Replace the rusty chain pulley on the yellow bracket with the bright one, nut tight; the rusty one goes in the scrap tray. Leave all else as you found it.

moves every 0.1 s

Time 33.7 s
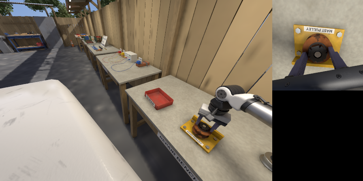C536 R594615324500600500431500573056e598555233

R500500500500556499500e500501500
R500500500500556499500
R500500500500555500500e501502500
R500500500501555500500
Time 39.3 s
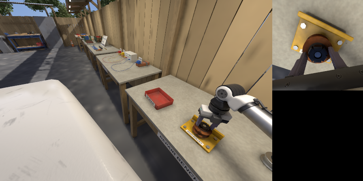C536 R593615324500600500590500456056e602574235

R500500499500554500500e496473495
R500500500500556500500
R500500500500556500500e498489498
R500500500500556500500
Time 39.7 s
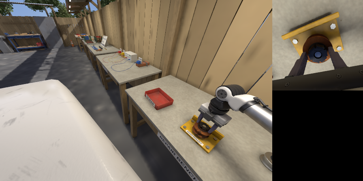C536 R593615324500600500529500404056e601566234

R500500499500556499500e497486498
R500500500500555499500
R500500500500555499500
R500500500501556500500
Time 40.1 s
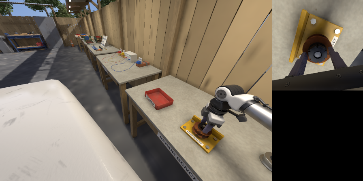C536 R593615324500600500450500414056e600561233

R500500500501556500500
R500500500500556500500e496486500
R500500500500556500500
R500499500500556500500e494482500
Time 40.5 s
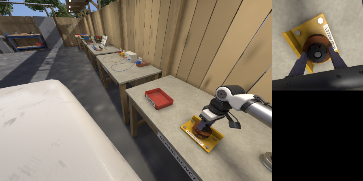C536 R593615324500600500402500479056e599557233

R500500500500555500500e497491500
R500500500500555500500e501503500
R500500500500556499500e502506500
R500500500500556499500
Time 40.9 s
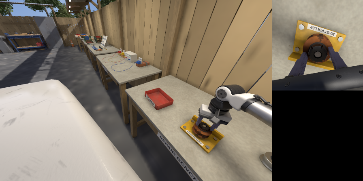C536 R593615324500600500418500557056e598555233

R500500500500556500500e501502500
R500500500500556500500
R500501500500555500500
R500500500500555499500e501503499
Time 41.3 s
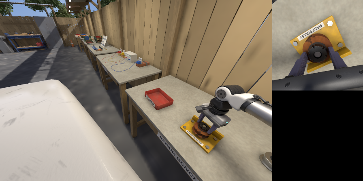C536 R594616324500600500485500599056e598554233

R500499500501555499500
R500500500501553500500
R500500500500547500500e501503500
R500500500500529500500
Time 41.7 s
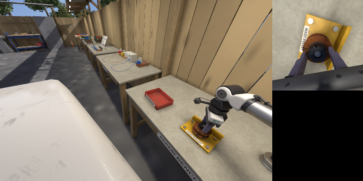C536 R594615324500600500554500584056e598555233

hold
hold
R500500500500500500460
R500500500500500500460
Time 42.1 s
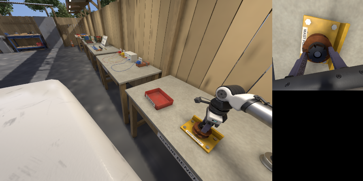C536 R594615324500600500557500582056e598556233

R500500500500500500460
R500500500500500500460
R500500500500500500490
R500500500500500500490
R500500500500500500490
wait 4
R500499500500492500500
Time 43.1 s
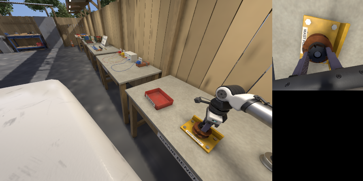C536 R594615324500600500557500582044e598556233

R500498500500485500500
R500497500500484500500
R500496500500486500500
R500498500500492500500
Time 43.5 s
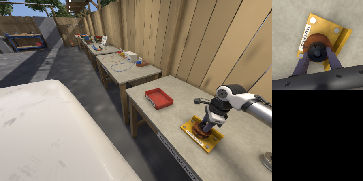C536 R594614324500600500539500592044e599558233

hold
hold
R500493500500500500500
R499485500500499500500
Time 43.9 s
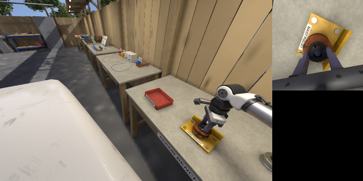C536 R594614323500600500536500593044e599558233

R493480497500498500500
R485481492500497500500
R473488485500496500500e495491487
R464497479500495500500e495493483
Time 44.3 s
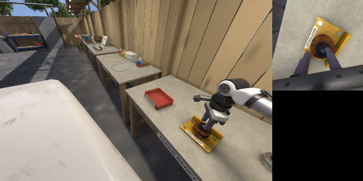C536 R587606320501600500532499595034e597554230

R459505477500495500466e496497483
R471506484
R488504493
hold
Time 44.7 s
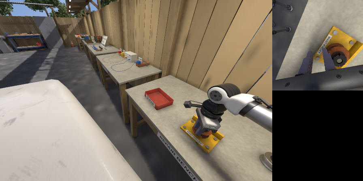C536 R575608313501600500528499596019e596553225

hold
hold
R509498505500500500540
R520496511500500501540
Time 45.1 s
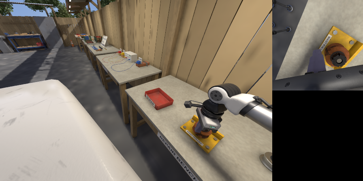C536 R577608314501600500528499596000e596553226

R531495517499500501540
R536495520499500500540
R532495519500500499540e502500515
R524496513500500499540e501498511
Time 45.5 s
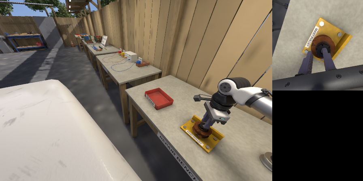C536 R590605322500600500528500596033e598555232

R513497507500500500533
hold
hold
hold
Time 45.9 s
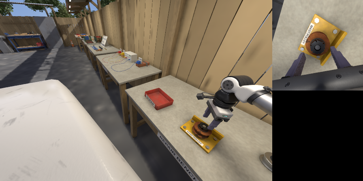C536 R593605324499600500528501596066e598555234

R500509500501503499500
R500518500501506499500
R500521500500506500500
R499518500500504500500
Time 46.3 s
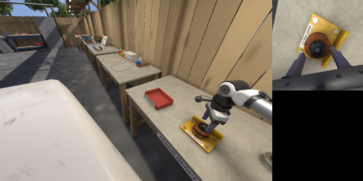C536 R593611324500600500534500594066e599557233

R500514500
R500510500
hold
hold
